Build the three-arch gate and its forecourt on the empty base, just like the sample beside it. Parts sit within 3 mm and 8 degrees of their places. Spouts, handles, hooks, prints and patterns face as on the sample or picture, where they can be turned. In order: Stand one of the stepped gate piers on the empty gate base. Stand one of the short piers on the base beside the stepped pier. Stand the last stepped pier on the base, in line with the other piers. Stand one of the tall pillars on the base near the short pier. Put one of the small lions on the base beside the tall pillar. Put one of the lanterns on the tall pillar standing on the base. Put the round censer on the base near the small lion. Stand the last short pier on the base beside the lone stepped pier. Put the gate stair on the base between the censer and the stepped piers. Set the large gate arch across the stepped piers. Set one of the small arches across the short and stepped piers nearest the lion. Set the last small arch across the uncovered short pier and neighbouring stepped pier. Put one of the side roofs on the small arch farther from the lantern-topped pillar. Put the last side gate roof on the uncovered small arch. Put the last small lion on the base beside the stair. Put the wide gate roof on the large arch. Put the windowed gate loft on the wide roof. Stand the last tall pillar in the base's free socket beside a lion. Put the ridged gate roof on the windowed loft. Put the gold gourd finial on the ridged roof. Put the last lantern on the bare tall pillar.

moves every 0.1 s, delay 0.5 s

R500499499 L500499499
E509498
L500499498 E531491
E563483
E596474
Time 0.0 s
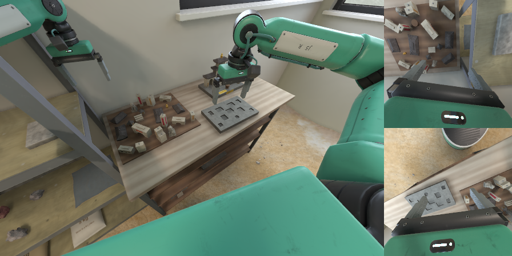C550 R531575351499600500405499468110e620535326 L398566365500600499405499468110e366524278 E482549

E623467
E639462
E642461
E632464
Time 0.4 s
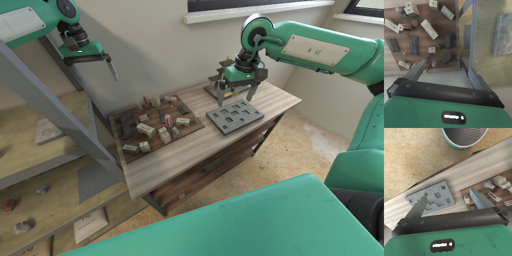C548 R544576346499600500402499479110e630536311 L414567374499600499402499479110e372525292 E488547

E610470
E577479
hold
hold
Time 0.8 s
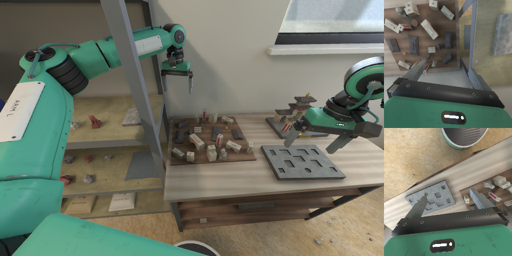C539 R599579300499600500406499535110e653539224 L505570394499600500406499535110e426528347 E521539

hold
hold
hold
hold
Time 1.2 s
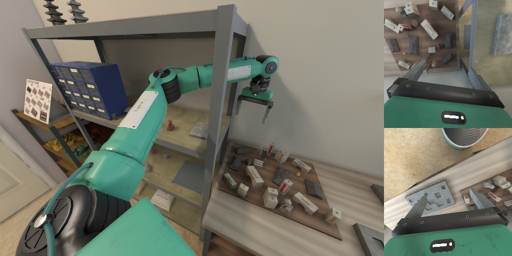C533 R619582254499600500427499569110e639541163 L569572377499600500427499568110e477530364 E544532

hold
L489499505
L478499512
L468499518
L461500522
R498499500 L457500523e465503506
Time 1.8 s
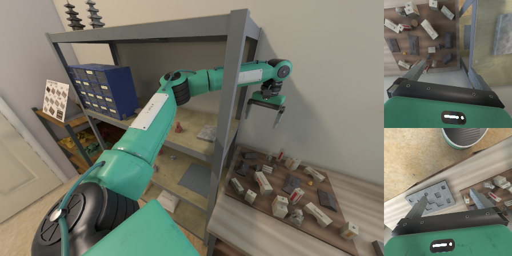C533 R620582251499600500429499570110e638542160 L572572376499600500429499570110e480531365 E545532

L456499522e464502504
L456499520e465505504
L456499519e465508503
L455499517e465507501
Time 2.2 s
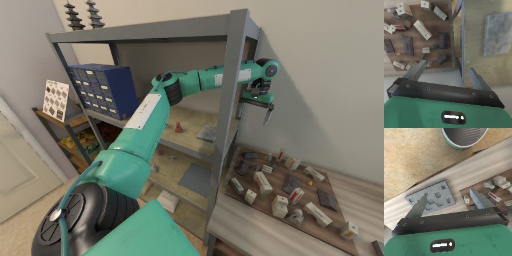C533 R620582251499600500429499570110e638542160 L559573383499600500428499570110e468533368 E545532

L454499514e464507499
L453499508e462508497
L452500501e460509495
L454499492e460509493
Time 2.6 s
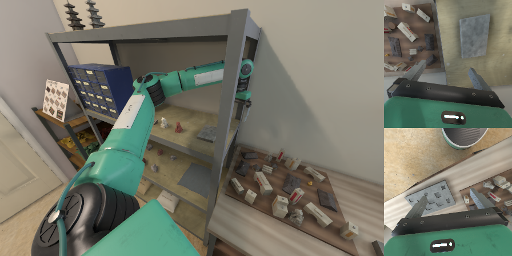C533 R620582251499600500429499570110e638542160 L540573392499600500428500570110e451535369 E545532

L456499483
L460499473
L465499467
L469499463
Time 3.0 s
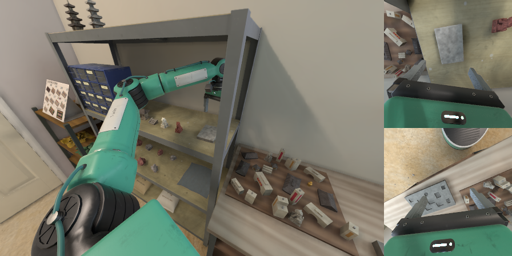C533 R620582251499600500429499570110e638542160 L519573396499600500428499570110e433538368 E545532

L472499460
L474499458e475506488
L475500457
L477499456
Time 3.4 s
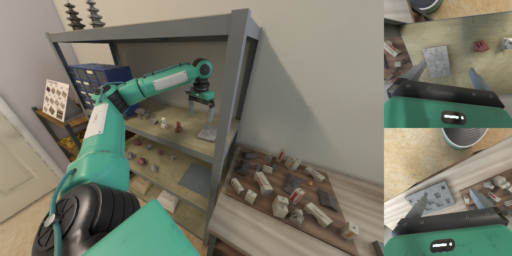C533 R620581251499600500429499570110e639541160 L502573386500600501428499570110e415543363 E545532

L479499455
L482499454
L485499453
L492499452
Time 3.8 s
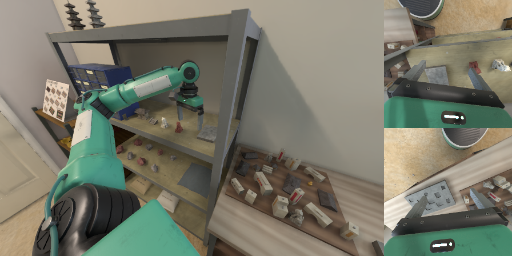C533 R620582251499600500429499570110e639542160 L491573371499600501428499570110e406547359 E545532

L501499452
L511499456
L519499461e525475512
L521499469
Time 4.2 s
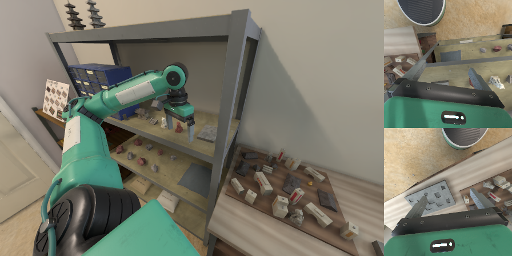C532 R620582251499600500429499570110e639542160 L482573349500600501428499570110e396552354 E545532

L519499477
L514499484499500500500
L509499491
L504499495
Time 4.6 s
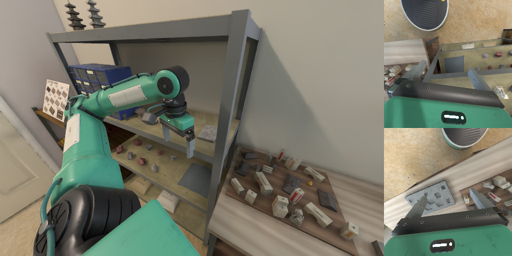C532 R620582251500600500429499570110e639542161 L486573330499600501428499570110e402545357 E545532

L501499498
hold
hold
hold
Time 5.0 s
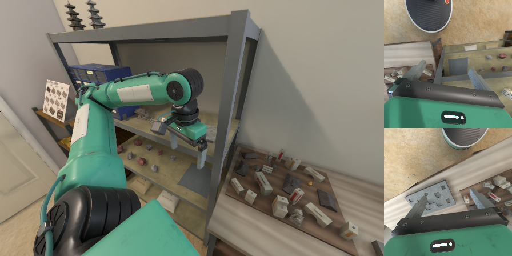C532 R620582251499600500429499570110e638542161 L492573323499600500428499570110e410539360 E545532

hold
L499499499
hold
L499498499
hold
L499499499
hold
R499497499 L499498499
R499491499e500492501 L499491499e501491500
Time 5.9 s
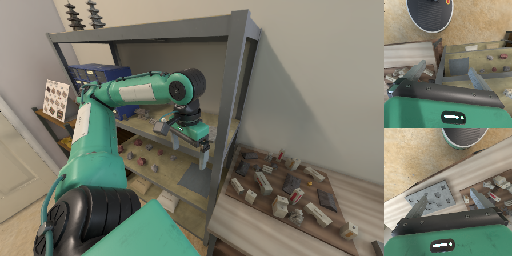C532 R620582251499600500429499570110e639542161 L493573323499600500428499570110e411539360 E545532

R499483499e500483501 L499483499e501482500
R499476499e500478501 L499477499e501477500
R499473499e500478502 L499474499e502477500
R500476499e500480502 L499476499e502479501
R500479499e500480501 L499478499e501479501
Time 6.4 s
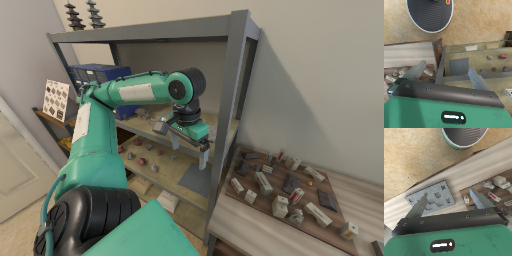C533 R620581251499600500429499570110e638541160 L493572323499600500428499570110e411537360 E545532

R499480499e500479501 L500480499e501479500
R499484499e500482501 L499485499e501482501
Re501490501 L499492499e500489501
L499498499
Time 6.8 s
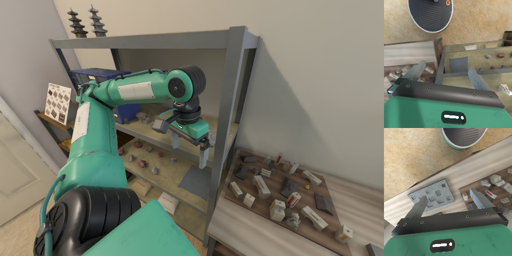C532 R620580251499600500429499570110e639540161 L493571323499600500428499570110e411536360 E545532

hold
hold
hold
hold
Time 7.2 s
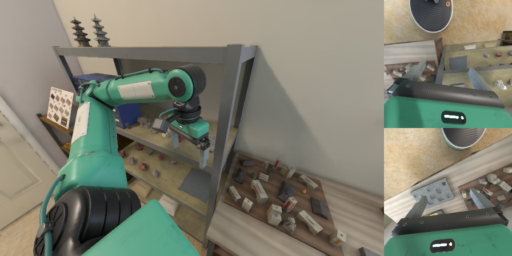C532 R620581251500600500429499570110e639541161 L493572323499600500428499570110e411538360 E545532

B501501508
B504504523
B507507539
B509510552
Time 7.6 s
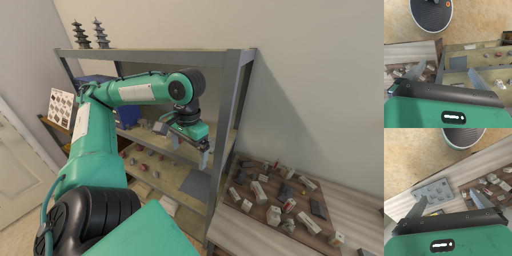C532 R620582251499600500429499570110e639542160 L493573323499600500428499570110e411538360 E545532

B510512561
B511513565
B511512564
B510511558
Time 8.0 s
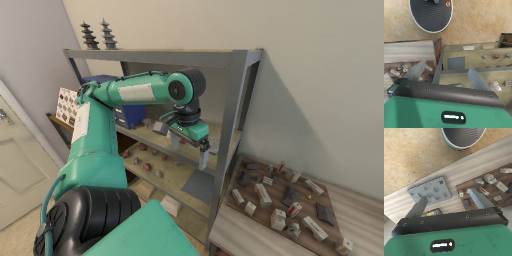C532 R620582252499600501429499570110e638542162 L493572323499600501428499570110e410538361 E545532

B508509547
B505506533
B502503517
hold
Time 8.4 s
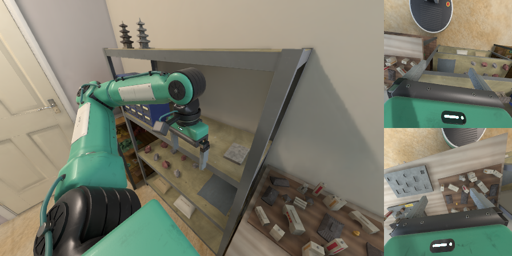C533 R620582251499600500429500570110e639542160 L493573323499600500428500570110e411538359 E545532

hold
hold
hold
hold
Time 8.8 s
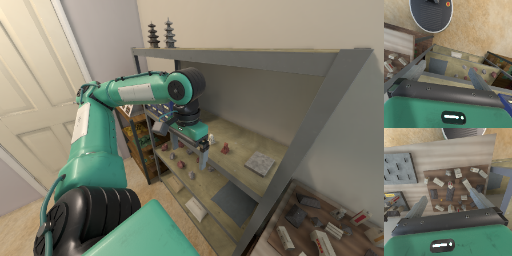C533 R620582251500600500429500570110e639542159 L493573322500600500428500570110e411538359 E545532

hold
hold
hold
hold
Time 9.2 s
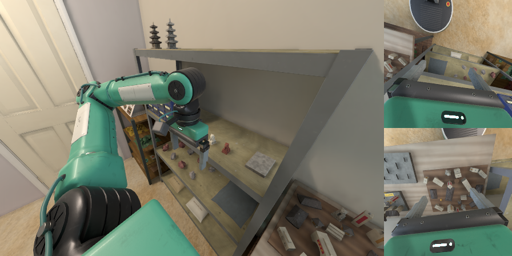C532 R620582251499600500429499570110e638542161 L493573323499600500428499570110e410538360 E545532

hold
E492501
E471505
E441511
E410517
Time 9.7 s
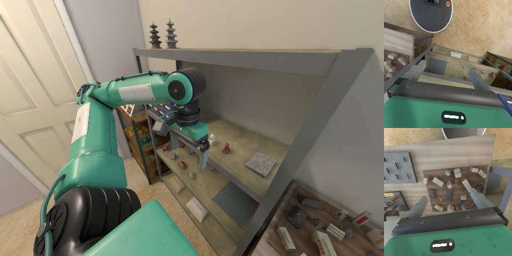C532 R620582251499600500429499570110e639542160 L493573323499600500428499570110e411538360 E545532

E382522
E361526
E348529
E343530
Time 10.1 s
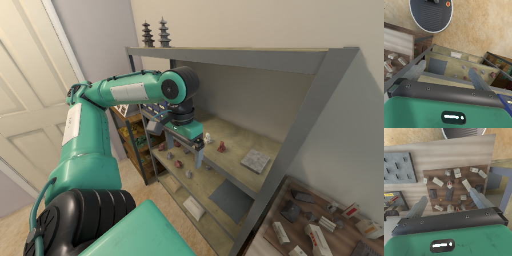C534 R617582264499600500422499562110e645541176 L482572322499600500421499562110e397538350 E539533

E347529
E360526
E382522
E410517
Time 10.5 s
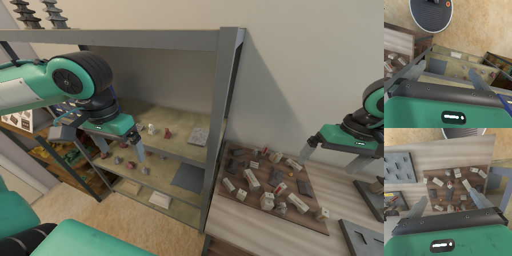C540 R578579324499600500401499510110e649539265 L434570301499600500401499510110e346535278 E506539

E444510
hold
hold
hold
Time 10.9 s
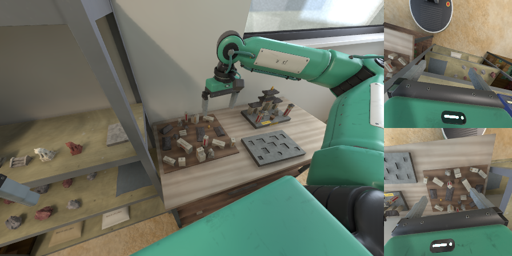C547 R505577355500600500414499449110e598536349 L403567251500600499414499449110e345533181 E470546

hold
hold
hold
R500509498
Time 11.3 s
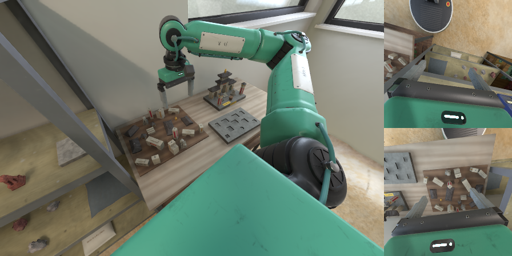C548 R481576355500600499425499434110e573536367 L400567233500600499425499434110e357532154 E459548

R499520498500500500460
R498531497500499500460
R496538496500498500460
R494543494500498500470e492511504
R492544491
R486539487500498501500
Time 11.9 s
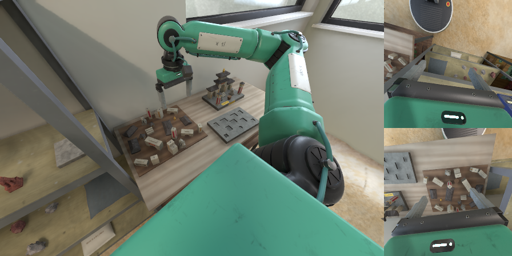C548 R480579354500600499425499434106e572537367 L400567233500600499425499433110e358532153 E459548

R482535485
R483534486500498500500
R486534488
R492534492500499501500
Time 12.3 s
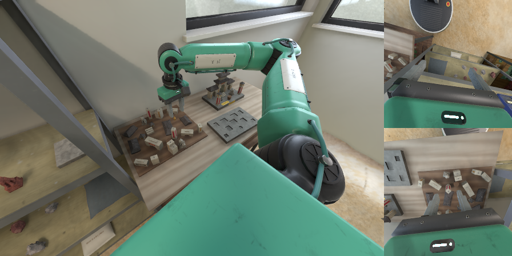C549 R478596352500600499427500432044e569542369 L400566233500600499425499433110e358532153 E459548

R498533497e493513502
R500528499500499501500e493509501
R501522499
R501514499
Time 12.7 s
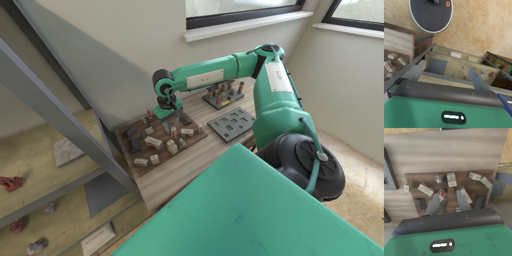C548 R471613347500600499429500430044e559548372 L400566233500600499425499433110e358532153 E459548

R501508499
R501504499
hold
hold
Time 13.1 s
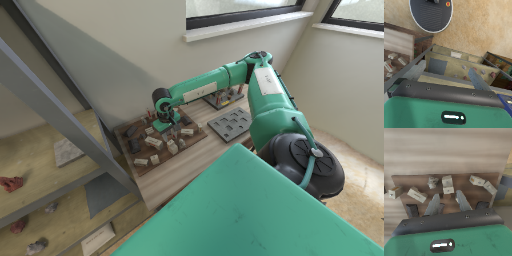C549 R469627345500600499430499429044e556553373 L400566232500600499425499433110e358532153 E459548

hold
hold
R501498499
hold
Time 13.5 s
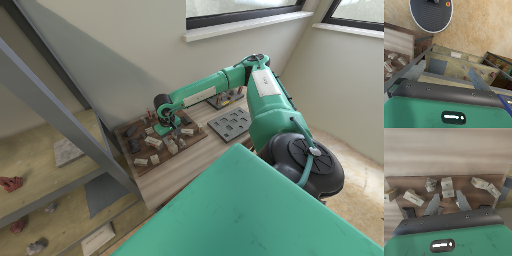C548 R469630345499600499430499429044e556554373 L400566232500600499425499433110e358532153 E459548

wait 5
R501505500
R501510500501500499500
R501512500
R501512499500500500500
R501519499
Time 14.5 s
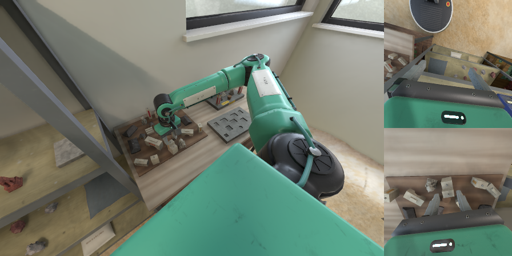C549 R469630345499600499430499429044e556554373 L400566232500600499425499433110e358532153 E459548

R500525500
R501521499
R501513499
R501507500
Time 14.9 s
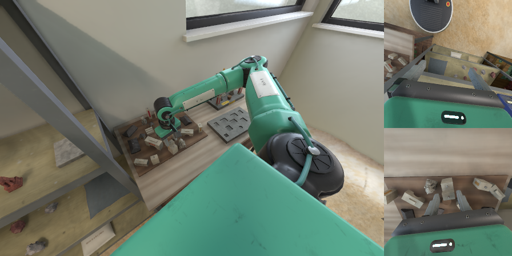C549 R469635345500600500430500429044e555556373 L400566232500600499425499433110e358532153 E459548

R501503500
R501501499
hold
hold
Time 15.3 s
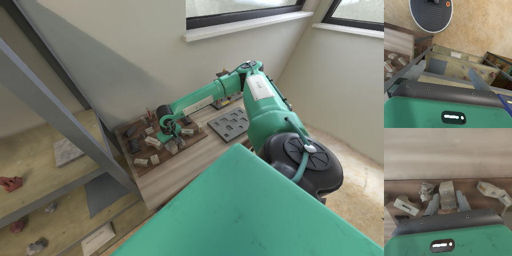C549 R469644345500600500430500429044e554561373 L400566232500600499425499433110e358532153 E459548

R501499500500500500460
R501499500500500500460
R500499499500500500462
hold
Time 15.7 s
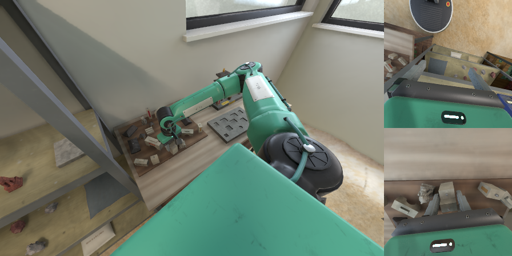C549 R469646345500600500430500429044e554561373 L400566232500600499425499433110e358532153 E459548

hold
hold
hold
hold
R501488500
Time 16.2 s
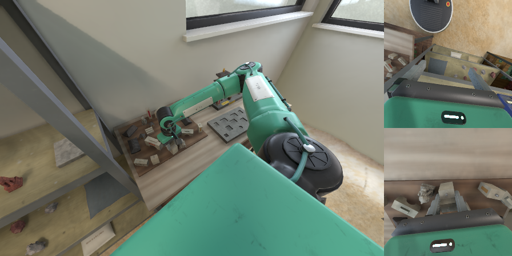C549 R469646345500600500430500429034e553561373 L400566232500600499425499433110e358532153 E459548

R502476500500501500500
R506465503500506500500e510483499
R510459505500512501500e517480496
R516460510500516501500
R521466513500517500500
R525472516500518500500
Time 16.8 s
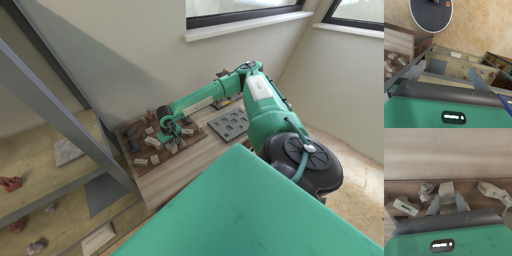C549 R469641345500600500429500429034e555559373 L400566232500600499425499433110e358532153 E459548

R527478518500518499500
R529482519500518499500
R530485520501519500500
R530489520501519500500
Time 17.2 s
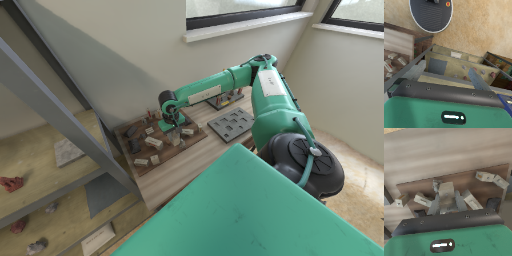C548 R475625350499600500416499446034e566553371 L400567232500600499425499433110e358532153 E459548

R530491519500518500500
R530493520500518500500
R529495520500518500500
R529497519500518500500
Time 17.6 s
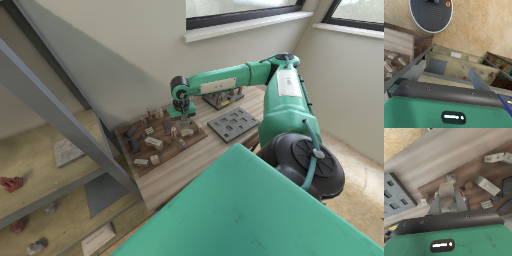C549 R488617359500600500404500473034e581552365 L400567232500600499425499433110e358532153 E459548

R530498519500518500500
R530499520500518500500
R530500520500518500500
R530502519501518499500
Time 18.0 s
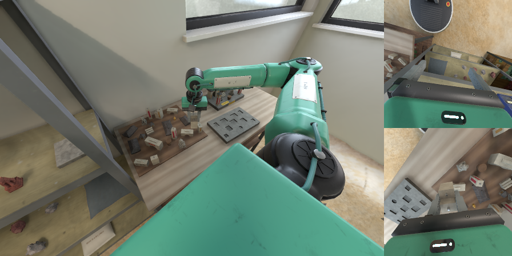C549 R499615367499600500400499497034e591553360 L400567233500600499425499433110e357532153 E459548

R530503520501518499500
R530504520500518500500
R530505520500518500500
R530507520500518500500
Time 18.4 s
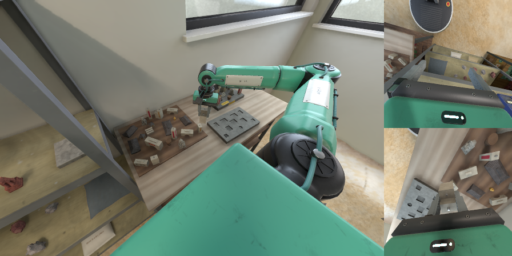C549 R512615376499600499403499525034e602555353 L400567233500600499425499433110e357532153 E459548

R530509520500519500500
R531511520501519500500
R530513520501518500500
R527516518500516500500
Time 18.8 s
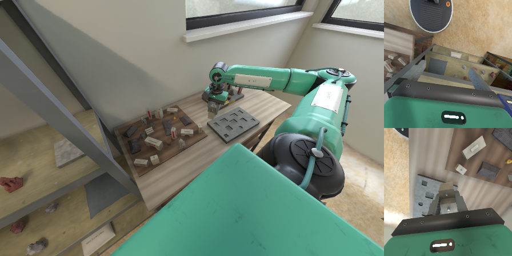C549 R527618387500600499416500554034e611556345 L400567233500600499425499433110e357532153 E459548

R524519515500513500500
R516521509500508500500
R508521504
R502515501
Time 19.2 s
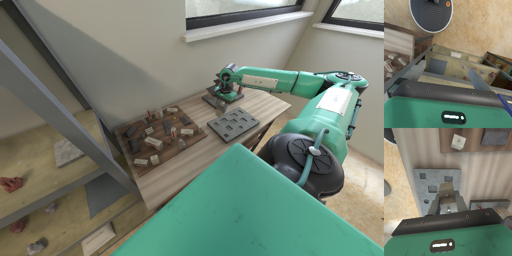C549 R541624397499600500435500576034e615557340 L400567233500600499425499433110e357532153 E459548

R501509499
R500503498
hold
hold
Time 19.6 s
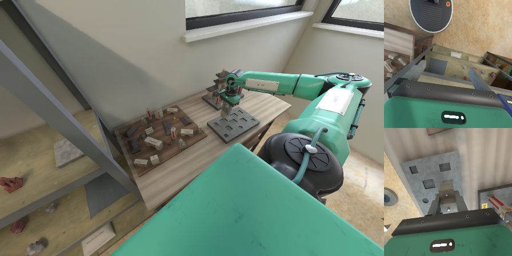C549 R548634402499600499445500584034e616557340 L400567233500600499425499433110e357532153 E459548

hold
hold
hold
R499496498
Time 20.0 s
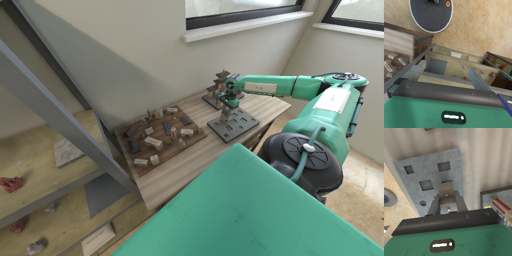C549 R549637402499600499445500583034e615557340 L400567233500600499425499433110e357532153 E459548

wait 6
R500499499
R500501499
R501503499
R501503499
R501503499501500500500
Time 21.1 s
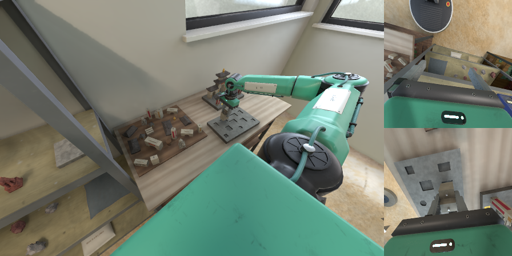C549 R548637402499600499445500583034e615557340 L400567233500600499425499433110e357532153 E459548

R500503499
R500503499
R501503499
R501503499
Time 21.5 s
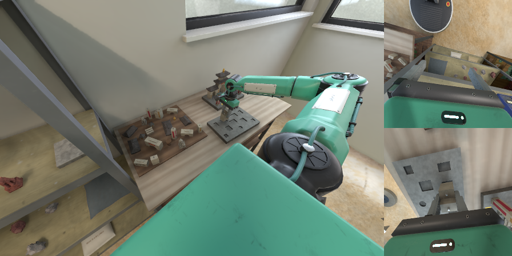C549 R549639402499600499445500583034e615557341 L400567233500600499425499433110e357532153 E459548

R500503499
R500503499
R500503499
R500502499
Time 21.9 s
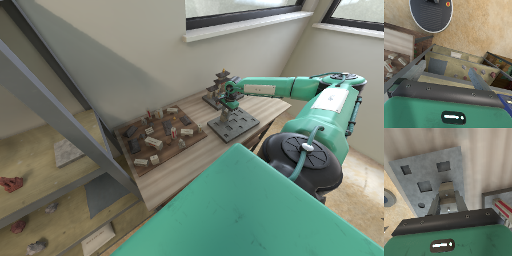C549 R549641402499600500445500583034e615557341 L400567233500600499425499433110e357532153 E459548

R500500498
R500499498
hold
hold
